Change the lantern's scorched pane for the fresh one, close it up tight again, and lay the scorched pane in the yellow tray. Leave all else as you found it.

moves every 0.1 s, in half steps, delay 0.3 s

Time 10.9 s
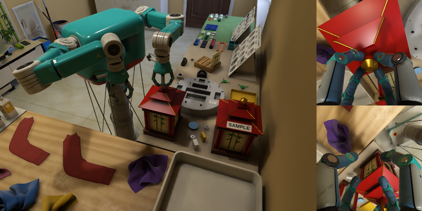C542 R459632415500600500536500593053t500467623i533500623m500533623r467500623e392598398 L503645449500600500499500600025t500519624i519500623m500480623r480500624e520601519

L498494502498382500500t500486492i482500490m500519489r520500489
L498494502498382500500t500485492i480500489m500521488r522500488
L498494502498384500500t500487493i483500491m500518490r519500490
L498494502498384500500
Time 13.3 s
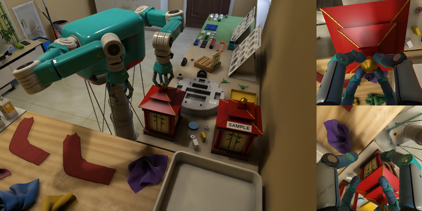C542 R459632415500600500536500593053t500467623i533500623m500533623r467500623e392598398 L503645449500600500591500542022t500517622i517500622m500482622r482500622e520596520

hold
hold
L498494500500504500500t500485492i480501489m500521488r521501488
L498494500500516500500t500495498i493500497m500508497r508500497
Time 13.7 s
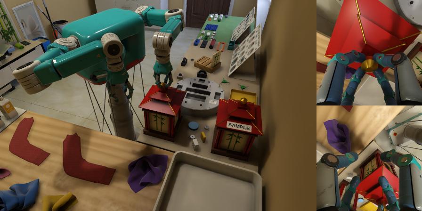C542 R459632415500600500536500593053t500467623i533500623m500533623r467500623e392598398 L503645449500600500557500582022t500517622i517500622m500482622r482500622e519595520

L498494500500554500500t500501500i501500500m500499500r499500500
L500494500500594500500t500502500i502500500m500498500r498500500
L500494500500614500500t500503500i503500500m500497500r497500500
L498496502500616500500t500503500i503500500m500496500r496500500
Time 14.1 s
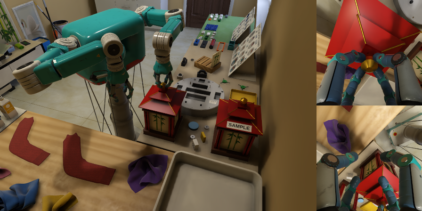C542 R459632415500600500536500593053t500467623i533500623m500533623r467500623e392598398 L503645449500600500560500580022t500518622i518500622m500482622r482500622e519595520

L498498502500618498500t500507500i507500500m500493500r493500500
L500498502500618498500
L498496502500618500500m500495501r495500501
L498496502500616500500i503500501
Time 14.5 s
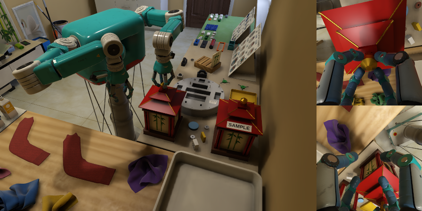C542 R459632415500600500536500593053t500467623i533500623m500533623r467500623e392598398 L503645449500600500599500514029t500521623i521500622m500479622r479500622e520596520

L498496500500616500500t500501501
L498496500500618500500m500499500r499500500
L498496502500618498500
L498496502500616498500
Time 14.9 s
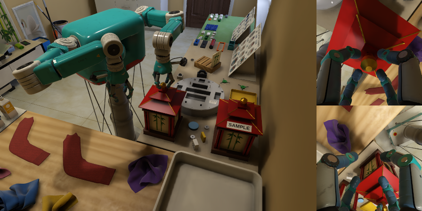C542 R459632415500600500536500593053t500467623i533500623m500533623r467500623e392598398 L503645449500600500574500433041t500527623i527500623m500473623r473500623e520597520

L498496502500616500500
L498498502500616500500
L500498502500616500500
L500496502500618500500
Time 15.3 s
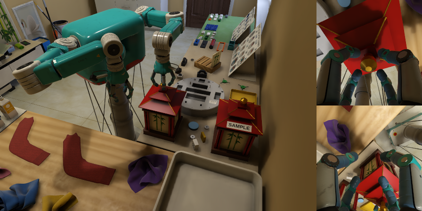C542 R459632415500600500536500593053t500467623i533500623m500533623r467500623e392598398 L503645449500600500495500400043t500528624i528500623m500472623r472500623e520598519

L498496502500618498500
L498496502500618498500
L498496502502616500500
L498496500502616500500
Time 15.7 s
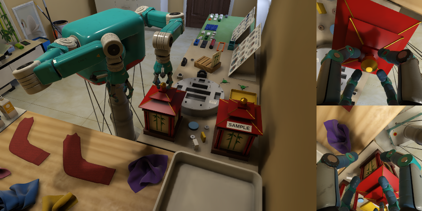C542 R459632415500600500536500593053t500467623i533500623m500533623r467500623e392598398 L503645449500600500420499440043t500528624i528500623m500472623r472500623e520599520

L498496500500616500500
L500496502500618500500
L500496502500618500500
L500496502500618500500
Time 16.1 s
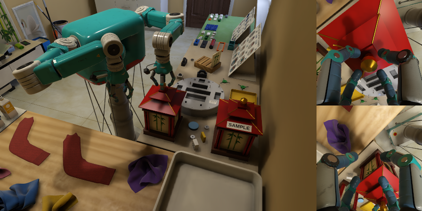C542 R459632415500600500536500593053t500467623i533500623m500533623r467500623e392598398 L503645449500600500403500523043t500528624i528500623m500472623r472500623e520599519

L498496502500618500500
L498496502500610498500
L498496502500568498500
hold
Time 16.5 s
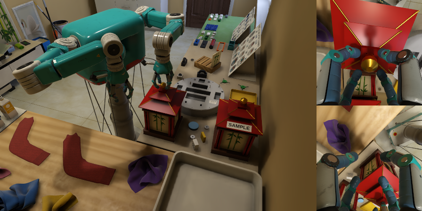C542 R459632415500600500536500593053t500467623i533500623m500533623r467500623e392598398 L503645449500600500456500590043t500528624i528500623m500472623r472500623e520600519

hold
hold
L500496500500498500500t500490500i491500500m500508500r508500500
L500496500500494500500t500487500i487500500m500512500r512500500
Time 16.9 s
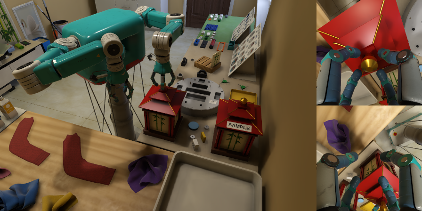C542 R459632415500600500536500593053t500467623i533500623m500533623r467500623e392598398 L503645449500600500507500600043t500528624i528500623m500472623r472500623e520600519

L498496502500492500500t500490499m500512500r512500500
L498496502500484500500t500496499i494500499m500505500r505500500
L498496502500446500500t500496498m500502499r502500499
L498496502500406500500t500490496i489500495m500510495r510500495e500504500
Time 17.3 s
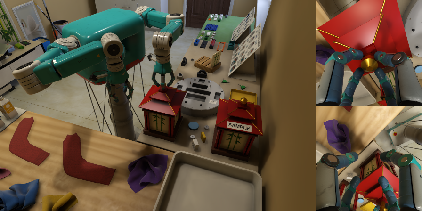C542 R459632415500600500536500593053t500467623i533500623m500533623r467500623e392598398 L503645449500600500504500600027t500520624i521500624m500479623r479500623e520600519

L498496500498386500500t500485493i481500490m500519490r519500490
L498496500498382500500t500482490i476500486m500524486r523500486
L498494500498384500500t500483491m500523487r523500487
L498494500500384500500i478500487
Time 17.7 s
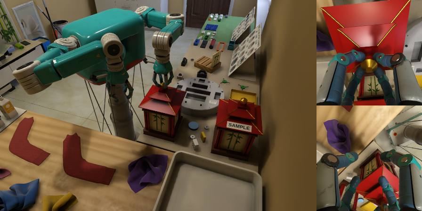C542 R459632415500600500536500593053t500467623i533500623m500533623r467500623e392598398 L503645450500600500456500590023t500518623i518500623m500481623r481500623e520600519

L500494500500384500500r522500488
L498494500498384500500
L498494500498384500500
L500494500498382500500
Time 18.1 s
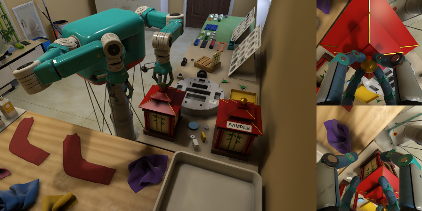C542 R459632415500600500536500593053t500467623i533500623m500533623r467500623e392598398 L503645449500600501403500524022t500517623i517500623m500482623r482500623e520600519

L498494500500382500500
L498494502500382500500e500502500
L498494502498382500500
L498494502498384500500
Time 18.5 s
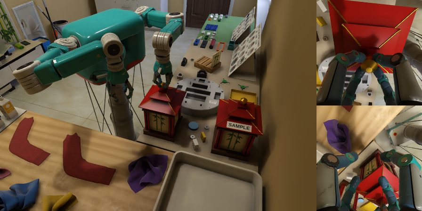C542 R459632415500600500536500593053t500467623i533500623m500533623r467500623e392598398 L503645449500600500419500441022t500517623i517500623m500482623r482500623e520599519

L498494502500384500500
L498494500500382500500
L498494502500384500500
L498494502498384500500
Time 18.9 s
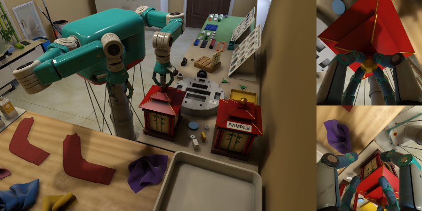C542 R459632415500600500536500593053t500467623i533500623m500533623r467500623e392597398 L503645449500600500493500400022t500517623i517500623m500482623r482500623e520599519

L498494500500384500500
L498494500500384500500
L498494502500382500500
L498494500498382500500
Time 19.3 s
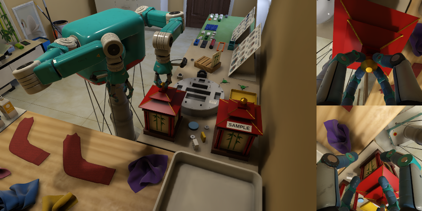C542 R459632415500600500536500593053t500467623i533500623m500533623r467500623e392597398 L503645449500600500572500431022t500517623i517500623m500482623r482500623e520598520

L498494500500384500500
L498494500500384500500e498500500
L498494500500384500500
L498494500498392500500
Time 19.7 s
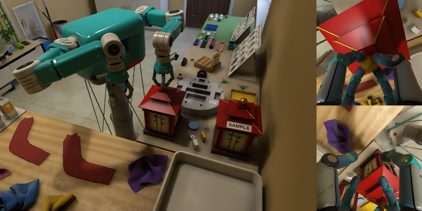C542 R459632416500600500536500593053t500467623i533500623m500533623r467500623e392598398 L503645449500600500599500511022t500517623i517500623m500482623r482500623e520596520

L498494500498430500500
L498494500500474500500
hold
hold
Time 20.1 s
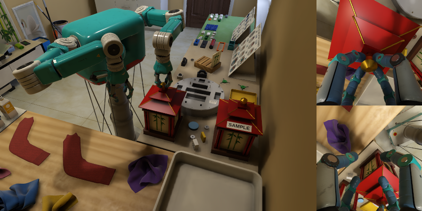C542 R459632416500600500536500593053t500467623i533500623m500533623r467500623e392598398 L503645450500600500561500579022t500517623i517500623m500482623r482500623e520596520

L498494500500504500500t500488494i483499491m500518490r517499491
L498494500500516500500t500496499i494500498m500506498r506500498
L498494500500554500500t500501500i501500500m500499500r499500500
L500494500500594500500t500502500i502500500m500498500r498500500
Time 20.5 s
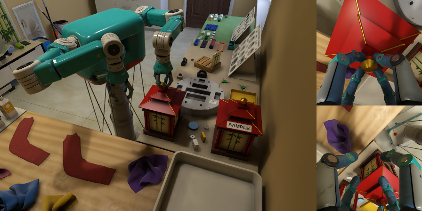C542 R459632415500600500536500593053t500467623i533500623m500533623r467500623e392598398 L503645450500600500557500582022t500517623i517500623m500482623r482500623e520595520

L500496500500614500500t500503499i503500499m500497499r497500499
L498498500500618500500t500503499i503500499m500496499r496500499
L498498502500618500500t500505499i505500499m500495500r496500500
L498496502500618498500t500504500i504500500m500497501
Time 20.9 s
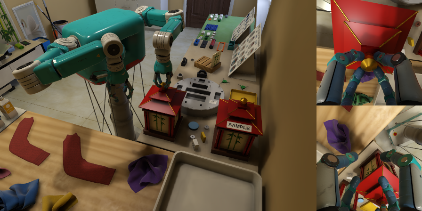C542 R459632415500600500536500593053t500467623i533500623m500533623r467500623e392598398 L503644449500600500589500546027t500520624i520500624m500480623r480500623e520596520

L500496502500618498500r498500501
L498496500500618500500
L498496500500616500500
L498496502500618500500
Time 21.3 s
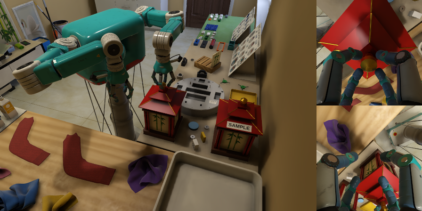C542 R459632415500600500536500593053t500467623i533500623m500533623r467500623e392598398 L503645449500600500592500460036t500524623i524500623m500475623r477500623e520597520

L498496502500616500500
L498496502500618500500
L498498502500618500500
L498498502500618498500
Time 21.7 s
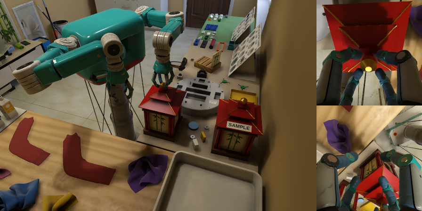C542 R459632415500600500536500593053t500467623i533500623m500533623r467500623e392598398 L503645449500600500528500404036t500525623i525500623m500475623r476500623e520598519

L500496502500616498500
L498494502500618500500
L498496502500616500500
L498496502500616500500
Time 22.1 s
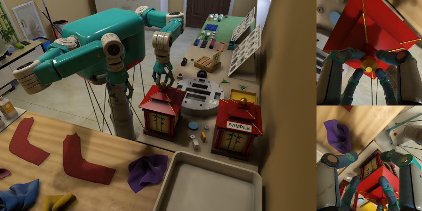C542 R459632415500600500536500593053t500467623i533500623m500533623r467500623e392598398 L503645449500600500444500417036t500525623i525500623m500475623r476500623e520599519

L500496500500618500500
L500496500500618500500
L498496502500616498500
L498496502500616498500
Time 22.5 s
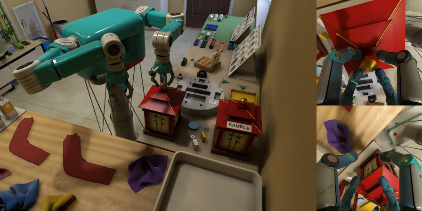C542 R459632415500600500536500593053t500467623i533500623m500533623r467500623e392598398 L503645449500600500400500490036t500525623i525500623m500475623r476500623e520599519

L500496502502618500500
L500496502502618500500
L498496502500616500500
L498496502500608500500
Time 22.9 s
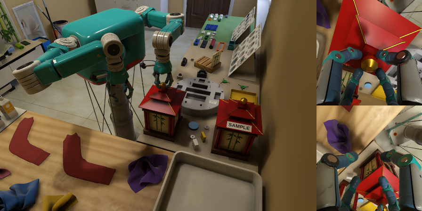C542 R459632415500600500536500593053t500467623i533500623m500533623r467500623e392598398 L503645449500600500429500570036t500525623i525500623m500475623r476500623e520599519

L498496502500568500500
L498496502500526500500
hold
hold
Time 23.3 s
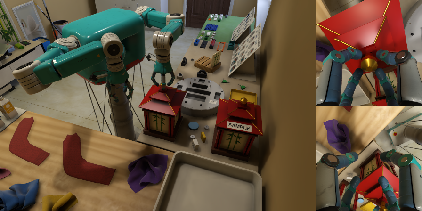C542 R459632415500600500536500593053t500467623i533500623m500533623r467500623e392598398 L503645449500600500502500600036t500525623i525500623m500475623r476500623e520600519

L500496500500496498500t500496500i497500500m500505500r504500500
L500496500500492498500t500490500i490500500m500506500r505500500
L498496502500492500500t500495500r505500500
L498496502500484500500t500495500i495500500m500506500r505500500
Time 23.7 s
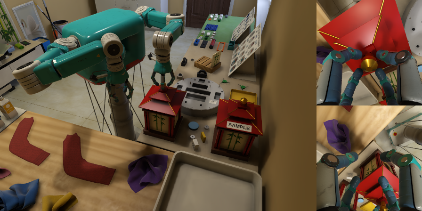C542 R459632415500600500536500593053t500467623i533500623m500533623r467500623e392598398 L503645449500600500507500600036t500525623i525500623m500475623r476500623e520600519

L498496500500446500500t500501500i501500500m500501500r505500500
L498498500500406500500t500495498i493500497m500507497r506500498
L498496502498388500500t500489495i485500493m500514493r513500494e502508498
L498496502498384500500t500485493i481500490m500518490r517500490
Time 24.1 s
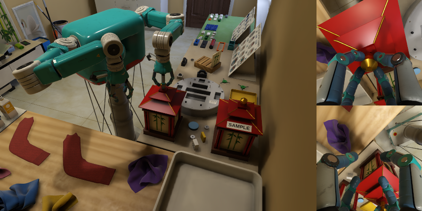C542 R459632416500600500536500593053t500467623i533500623m500533623r467500623e392598398 L503644449500600500494500600025t500519624i519500624m500480624r480500624e520600519

L498496502498382500500t500487494i483500492m500516492r515500492
L498494500500384500500t500488494
L498494500500384500500
L498494500498382500500
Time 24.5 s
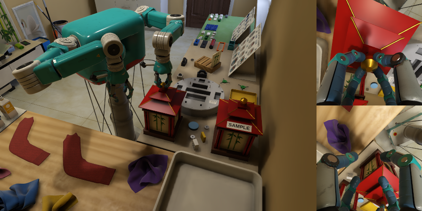C542 R459632415500600500536500593053t500467623i533500623m500533623r467500623e392597398 L503645449500600500422500563023t500518623i518500623m500482623r482500623e520601519

L498494500498382500500
L498494500498382500500t500487494i483500492m500516492r516500492
L498494500500382500500t500486493i481501490m500518490r518501490
L498494500500384500500t500485492i479501489m500521489r521501489
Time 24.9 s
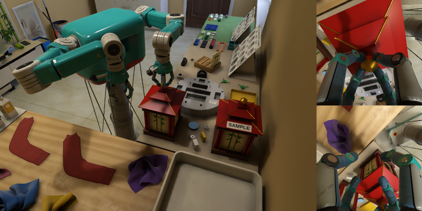C542 R459632416500600500536500593053t500467623i533500623m500533623r467500623e392597398 L503645449500600500402500481023t500518623i518500623m500482623r482500623e520600519

L498494500498384500500t500484491i478501487m500522488r522501487
L498494500498382500500r521501488
L498494500500384500500i478501488r521501488
L498494500500384500500
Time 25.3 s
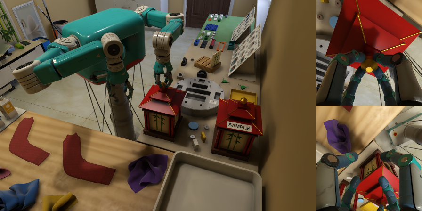C542 R459632415500600500536500593053t500467623i533500623m500533623r467500623e392597398 L503645449500600500452500412022t500518623i518500623m500482623r482500623e520599519

L498494500498382500500
L500494500498384500500
L500494500500384500500
L500494500500384500500
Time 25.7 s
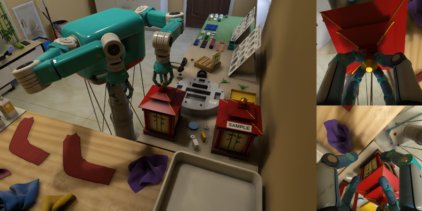C542 R459632415500600500536500593053t500467623i533500623m500533623r467500623e392597398 L503645449500600500536500407022t500517623i518500623m500482623r482500623e520598519

L500494500498382500500
L500494500498382500500
L500494500500382500500
L500494500500382500500
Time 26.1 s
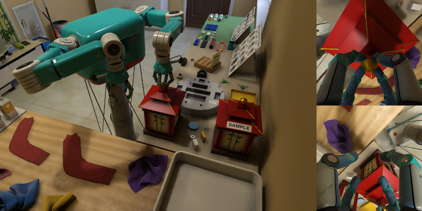C542 R459632415500600500536500593053t500467623i533500623m500533623r467500623e392597398 L503645449500600500595500468022t500517623i518500623m500482623r482500623e520597520

L498494500500384500500
L500494502498392500500
L500494502498432500500e504502502
L500494500500474500500t500486493i481501490m501518491r518501490
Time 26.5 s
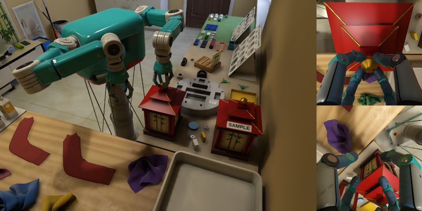C542 R459632415500600500536500593053t500467623i533500623m500533623r467500623e392597398 L503645449500600500585500552022t500518623i518500623m500482623r482500623e520596520

Lt500489495i484501493m501515493r515501493
Lt500488494i483501491m501516492r516501491
Lt500490496i486501494m501513494r513501494
L500494502500504500500t500496498i495500498m500505498r505500498
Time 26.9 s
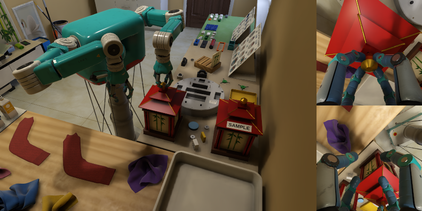C542 R459632416500600500536500593053t500467623i533500623m500533623r467500623e392598398 L503645449500600500557500582022t500518623i518500623m500482623r482500623e520596520

L500494502500516500500t500501500i501500500m500499500r499500500
L500496502500554498500t500502500i502500500m500498500r498500500
L500496500500594498500t500503500i503500500m500497500r497500500
L498496500500614500500t500504499i503500499m500497499r496500499
L498496502500616500500t500504500i504500499m500496500r496500500
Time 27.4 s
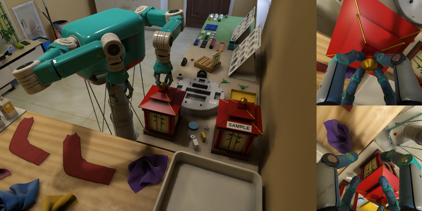C542 R459632415500600500536500593053t500467623i533500623m500533623r467500623e392598398 L503644449499600500561500579025t500519623i519500623m500481623r481500623e520596520

L498496502500618500500t500503500
L498496502500618500500i502500500
L498498500500618498500m500499500r498500500
L498498500500616498500
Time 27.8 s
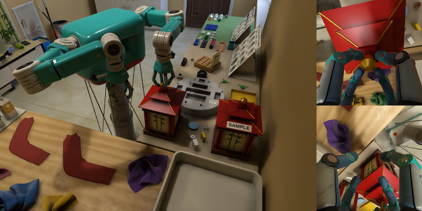C542 R459632415500600500536500593053t500467623i533500623m500533623r467500623e392598398 L503644449500600500599500514032t500523623i523500623m500478623r478500623e520597520

L498496502500618500500r499500500
L498496502500618500500
L498496502500616500500
L498496502500616500500
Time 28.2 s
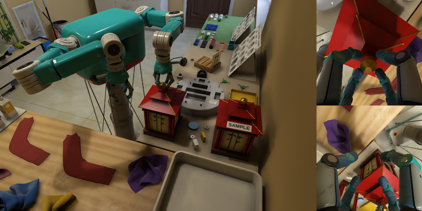C542 R459632415500600500536500593053t500467623i533500623m500533623r467500623e392598398 L503645449500600500574500433035t500524623i524500623m500476623r476500623e520597519

L498496502500618498500
L498496502500616498500
L498496500500616500500
L498496500500618500500
